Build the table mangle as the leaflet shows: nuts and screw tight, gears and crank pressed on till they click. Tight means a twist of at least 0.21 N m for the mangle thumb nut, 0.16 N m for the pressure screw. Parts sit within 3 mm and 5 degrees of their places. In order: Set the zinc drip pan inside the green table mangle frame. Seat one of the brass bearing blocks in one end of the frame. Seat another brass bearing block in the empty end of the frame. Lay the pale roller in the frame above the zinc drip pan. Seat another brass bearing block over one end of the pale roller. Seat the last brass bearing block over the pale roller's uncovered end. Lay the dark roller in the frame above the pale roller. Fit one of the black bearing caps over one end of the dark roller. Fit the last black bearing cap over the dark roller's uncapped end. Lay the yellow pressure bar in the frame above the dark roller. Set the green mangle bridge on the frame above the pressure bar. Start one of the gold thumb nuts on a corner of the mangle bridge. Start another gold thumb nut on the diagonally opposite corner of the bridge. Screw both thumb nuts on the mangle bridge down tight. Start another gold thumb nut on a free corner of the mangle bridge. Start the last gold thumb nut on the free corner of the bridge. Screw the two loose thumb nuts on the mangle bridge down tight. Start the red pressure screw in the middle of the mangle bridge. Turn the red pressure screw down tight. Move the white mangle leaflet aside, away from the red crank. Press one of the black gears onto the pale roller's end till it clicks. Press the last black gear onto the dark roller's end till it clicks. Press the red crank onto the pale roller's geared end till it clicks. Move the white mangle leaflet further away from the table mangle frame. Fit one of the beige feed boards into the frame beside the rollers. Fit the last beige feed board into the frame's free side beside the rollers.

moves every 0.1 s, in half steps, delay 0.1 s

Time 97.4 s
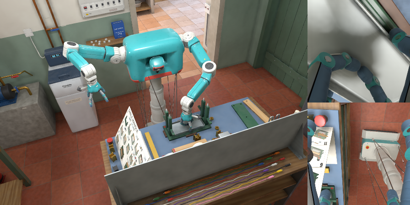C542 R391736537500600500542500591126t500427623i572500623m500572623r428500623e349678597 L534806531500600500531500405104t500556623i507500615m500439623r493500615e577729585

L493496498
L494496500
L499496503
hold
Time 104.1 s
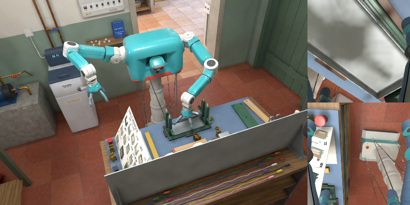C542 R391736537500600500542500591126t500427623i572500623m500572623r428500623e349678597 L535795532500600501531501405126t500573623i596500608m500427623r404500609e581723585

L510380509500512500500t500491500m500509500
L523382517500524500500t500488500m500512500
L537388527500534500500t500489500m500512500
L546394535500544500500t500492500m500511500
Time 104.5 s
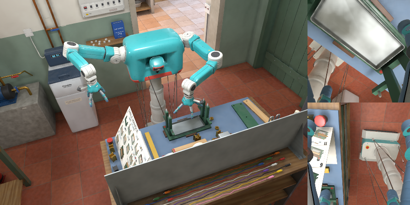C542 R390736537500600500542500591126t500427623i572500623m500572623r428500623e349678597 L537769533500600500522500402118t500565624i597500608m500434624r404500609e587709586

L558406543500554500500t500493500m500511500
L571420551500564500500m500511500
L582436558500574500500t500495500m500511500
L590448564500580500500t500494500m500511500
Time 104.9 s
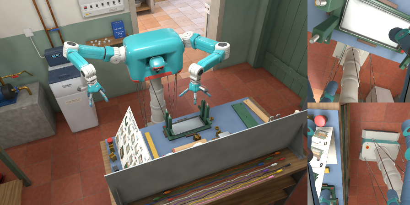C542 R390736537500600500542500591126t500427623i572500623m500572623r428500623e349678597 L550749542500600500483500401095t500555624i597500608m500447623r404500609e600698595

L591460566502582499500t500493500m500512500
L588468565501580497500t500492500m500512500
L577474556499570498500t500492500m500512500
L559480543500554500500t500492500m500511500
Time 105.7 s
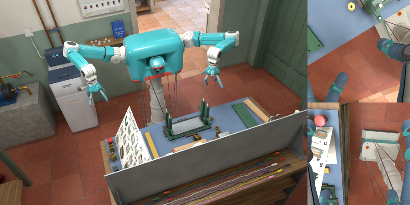C542 R391736537500600500542500591126t500427623i572500623m500572623r428500623e349678597 L578737562500600500413500450055t500537624i597500608m500469623r404500609e620693621

Lt500496500i499500500m500501500
Lt500494498m500507498 B500500499
Lt500496500i501500499m500497501 B500500494
Li502500498 B500500487
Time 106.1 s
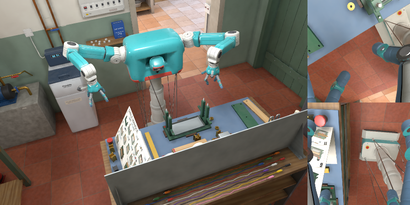C542 R391736537500600500542500591126t500427623i572500623m500572623r428500623e349678597 L578737562500600500413500450044t500531623i594500610m500474623r404500609e620693620

Li502500498m500496501 B500500479
Li503500497 B500499472
R498496505 B500498466
L499498498i503500497 B499497460
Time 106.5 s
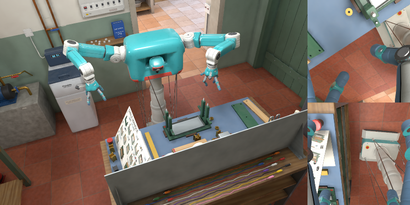C542 R386736542500600500546500589126t500427623i572500623m500572623r428500623e347678604 L574737557500600500411500455044t500529623i593500611m500471623r404500609e619693613

B499496454
Li503500497 B500495448
R498498501 L498498501 B500494443
B500492439
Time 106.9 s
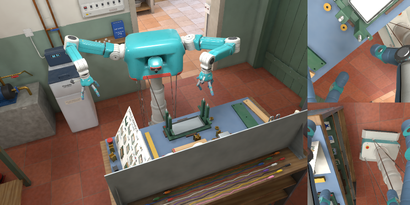C542 R374735556500600500558500582126t500427623i572500623m500572623r428500623e344679622 L562737546500600500406500467045t500529623i593500611m500471623r404500609e614693596

B500491434
R499498503 B500489430
B500487427
B501485422
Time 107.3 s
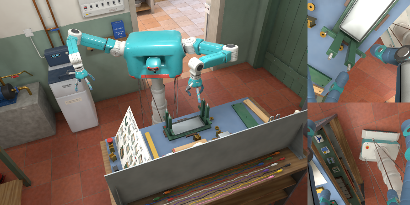C542 R360736578500600500572500570126t500427623i572500623m500572623r428500623e343679649 L544737533500600500401500485045t500529623i593500611m500471623r404500609e604693572

B501484419
B502482418
L498498501 B503480417
L498498501 B503478418
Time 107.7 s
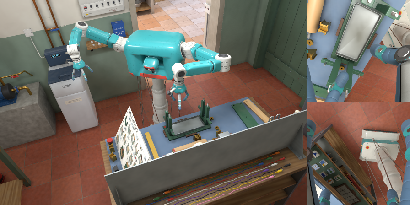C542 R350736605500600500584500554126t500427623i572500623m500572623r428500623e349680682 L521737523500600500400500505045t500529623i593500611m500471623r404500609e585693546

B503476425
B503473426
B502471425
B501469429
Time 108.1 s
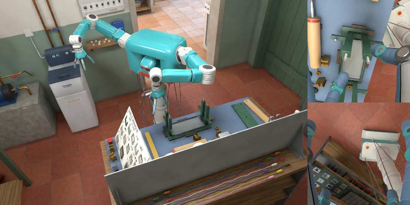C542 R346735644500600500597500526126t500427623i572500623m500572623r428500623e365680714 L484737516500600500406500534045t500529623i593500611m500471623r404500609e556693521

B501466430
B501464429
B501462435
B500459444
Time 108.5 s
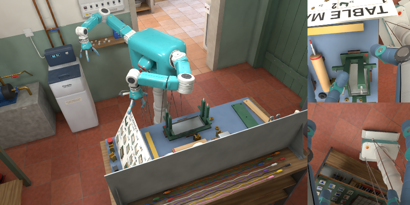C542 R350735676500600500600500501126t500427623i572500623m500572623r428500623e386680739 L453737518500600500418500557045t500529623i593500611m500471623r404500609e524693504

R500498500 B500457450
B499455454
B499453458
B498451461
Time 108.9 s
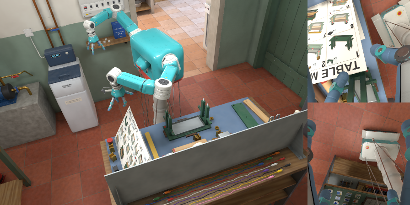C542 R359736701500600500598500481126t500427623i572500623m500572623r428500623e408680755 L427737524500600500431500572045t500529623i593500611m500471623r404500609e494693497

R500498500 B498449466
L502498499 B497447473
B497446479
B497445483
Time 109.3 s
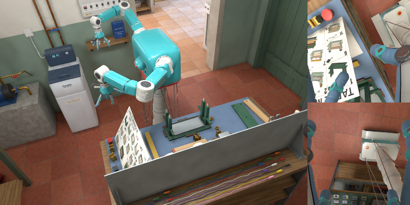C542 R369736717500600500594500466126t500427623i572500623m500572623r428500623e425679763 L410737532500600500443500582045t500529623i593500611m500471623r404500609e472693495

R502496499 B496444484
B496442490
B496443486
B497443482
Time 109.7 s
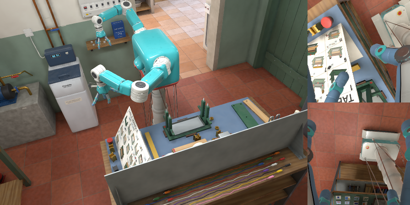C542 R370736720500600500593500463126t500427623i572500623m500572623r428500623e428679764 L406738534500600500445500584045t500529623i593500611m500471623r404500609e467693495

B505442486
B520441495
L494500500 B535443516
L488504491 B539445524
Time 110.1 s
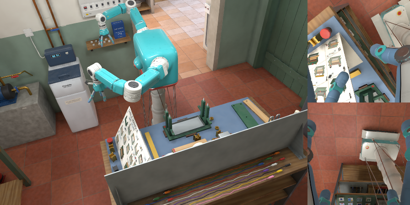C542 R375735728500600500590500457126t500427623i572500623m500572623r428500623e434679767 L397737540500600500452500588045t500529623i593500611m500471623r404500609e453693496

B533445524
R509496501 B520445524
hold
hold
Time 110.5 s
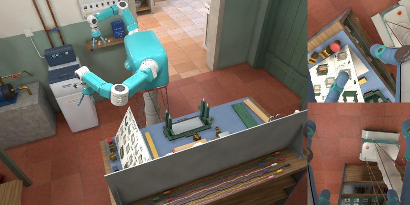C542 R359736723501600500590499457126t500427623i572500623m500572623r428500623e421679764 L382738535501600500451500587045t500529623i593500611m500471623r404500609e441693493

hold
R497500499 L494502500
R496502508
hold
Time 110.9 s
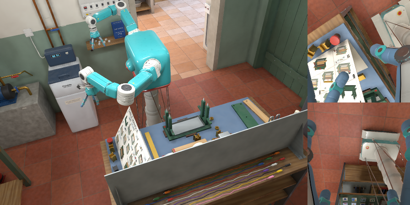C542 R359736721500600500591500459126t500427623i572500623m500572623r428500623e418678763 L386738534500600500449500586045t500529623i593500611m500471623r404500609e445693493

hold
R505494496
hold
L501496504 B500500500
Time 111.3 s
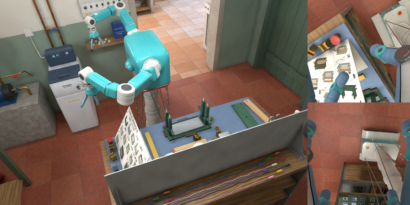C542 R356735718500600500592500462126t500427623i572500623m500572623r428500623e414679762 L388738532500600500447500585045t500529623i593500611m500471623r404500609e448693492

L506508487500508500500
L512524468500520500500
L519542447500532500500
L526556434500544500500
